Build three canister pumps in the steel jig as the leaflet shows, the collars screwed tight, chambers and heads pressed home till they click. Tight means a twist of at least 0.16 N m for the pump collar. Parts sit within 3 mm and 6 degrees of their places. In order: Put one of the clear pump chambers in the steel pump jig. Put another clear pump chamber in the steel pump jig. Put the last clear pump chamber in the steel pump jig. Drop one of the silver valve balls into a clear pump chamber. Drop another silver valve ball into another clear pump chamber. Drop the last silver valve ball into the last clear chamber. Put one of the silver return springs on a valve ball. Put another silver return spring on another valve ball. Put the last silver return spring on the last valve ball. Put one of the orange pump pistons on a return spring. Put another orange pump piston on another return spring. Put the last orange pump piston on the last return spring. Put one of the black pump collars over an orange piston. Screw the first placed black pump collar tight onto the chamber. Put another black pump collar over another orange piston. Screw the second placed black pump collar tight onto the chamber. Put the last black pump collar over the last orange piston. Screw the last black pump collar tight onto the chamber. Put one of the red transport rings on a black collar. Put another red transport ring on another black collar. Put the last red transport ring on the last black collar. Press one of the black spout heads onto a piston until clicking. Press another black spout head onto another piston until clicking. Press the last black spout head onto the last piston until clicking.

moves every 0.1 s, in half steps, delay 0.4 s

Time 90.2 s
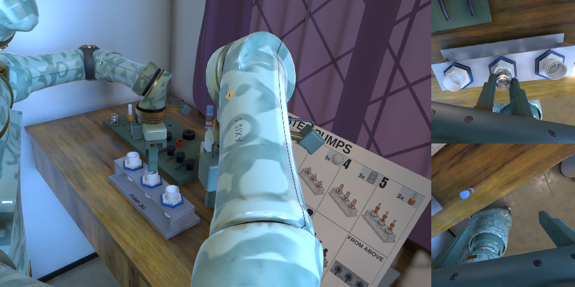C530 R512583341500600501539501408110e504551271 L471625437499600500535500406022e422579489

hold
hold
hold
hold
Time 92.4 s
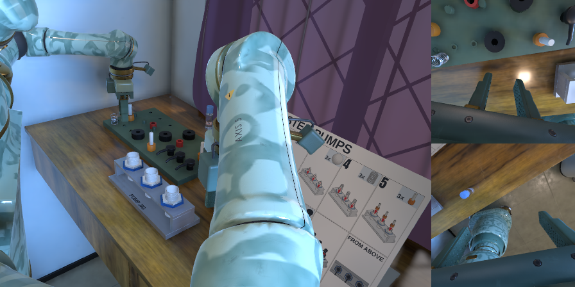C530 R512583341500600501539501408110e504551271 L437626507500600499535499406036e367570492

L479530544
L490528520
L498516506
hold
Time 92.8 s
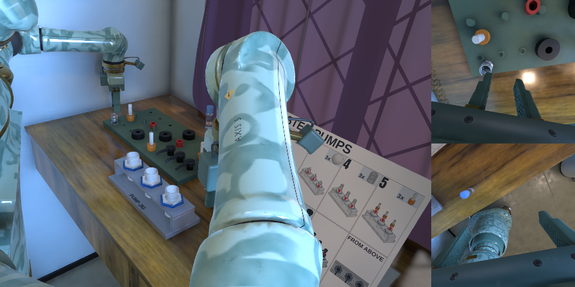C530 R512583341500600501539501408110e504551271 L427630527500600499535499406036e365570492

hold
hold
L495506503501500498500
L490512505
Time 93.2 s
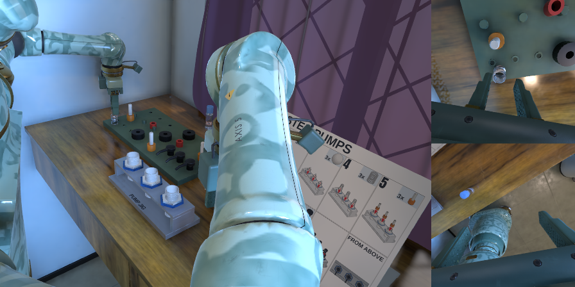C530 R512583341500600501539501408110e504551271 L425635531500600500535500406036e365571492

L492522506
L498528501
L500526500
L500516500
hold
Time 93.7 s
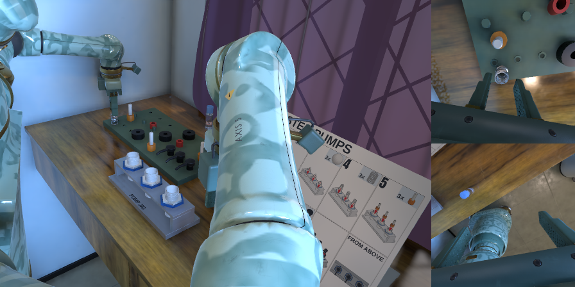C530 R512583341500600501539501408110e504551271 L424637532500600500535500406036e365571492

hold
L499500498500500500464
hold
hold
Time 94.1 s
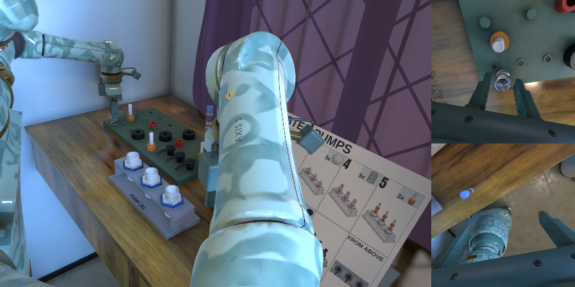C530 R512583341500600501539500408110e504551271 L424641532500600500535500406036e366571492

L500498500
hold
hold
L500484500
L502468494
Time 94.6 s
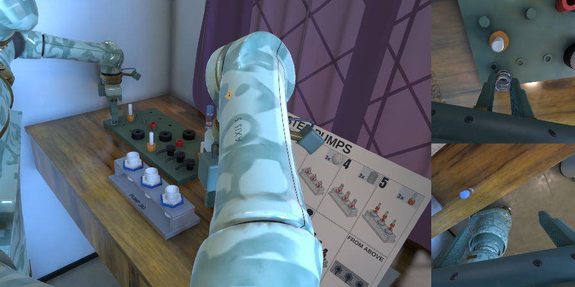C530 R512583341500600501539500408110e504551271 L424642532500600500535500406023e366571492

L512450468
L525442436
L540446407
L547456391
L548466385
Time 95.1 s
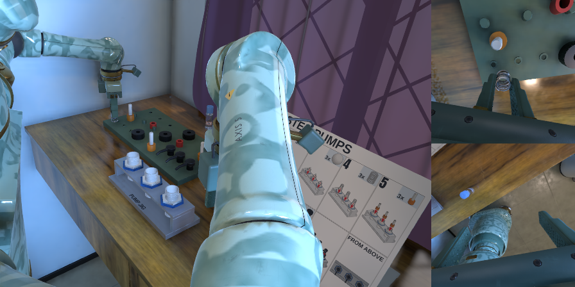C530 R512583341500600501539500408110e504551271 L425637531500600500535500406023e365571492

L549468383
L549468383
L549468383
L552470382e561518518
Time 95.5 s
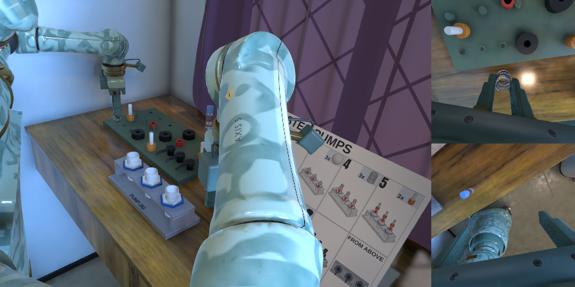C530 R512583341500600501539500408110e504551271 L433627512500600501535501406023e363569491

L552472382e574516518
L552476380
L550484381
L546500393
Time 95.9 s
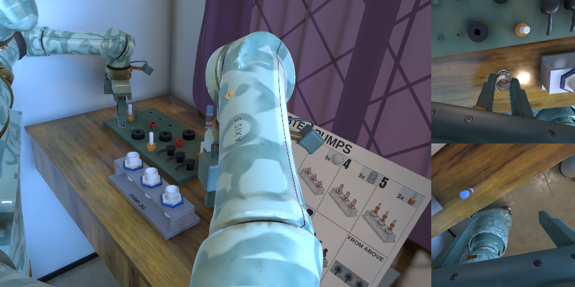C530 R512583341500600501539500408110e504551272 L442620488501600501535501406023e369571493

L537514409
L523518444498502499500
L508512479
L499506498
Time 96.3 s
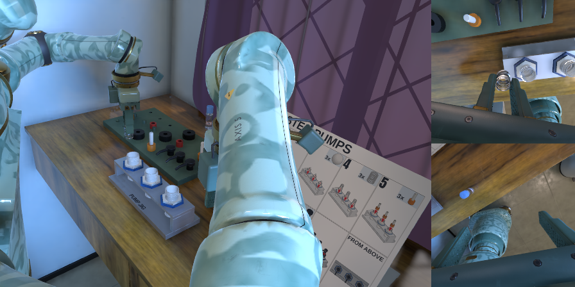C530 R512583341500600501539500408110e504551271 L453617463500600501535501406023e387574496

hold
hold
L500500500
hold
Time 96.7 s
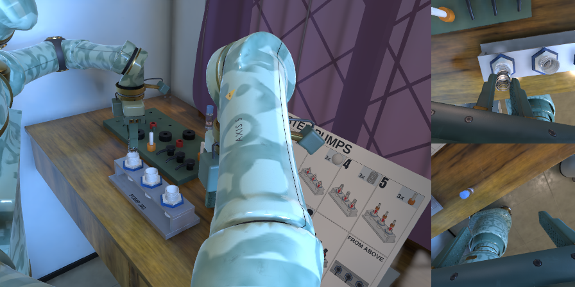C530 R512583341500600501539500408110e504551271 L456620454500600500534500406023e398577495

L498504499
L498508499
L498510499
L500510500
L500512500
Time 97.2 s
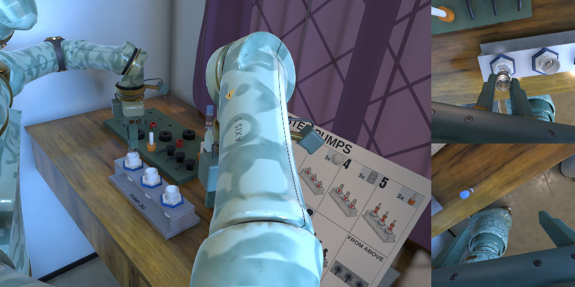C530 R512583341500600501539501408110e504551271 L456620454500600500534500406023e398577495

L498512499
L498510499
L498510499
L500510500
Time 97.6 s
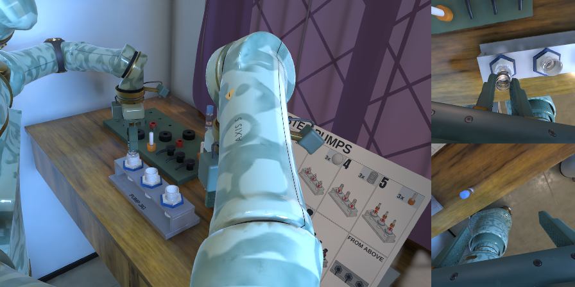C530 R512583341500600501539501408110e504551271 L456622454500600500534500406023e398578495

L500510500
L501510498
L499510498500500500510
L498506499500500500509
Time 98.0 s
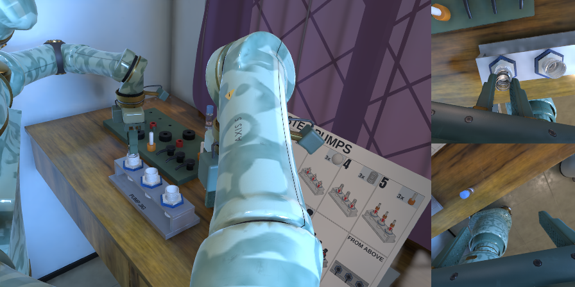C530 R512583341500600501539501408110e504551271 L456625454500600500534500406023e397579495

hold
hold
hold
hold
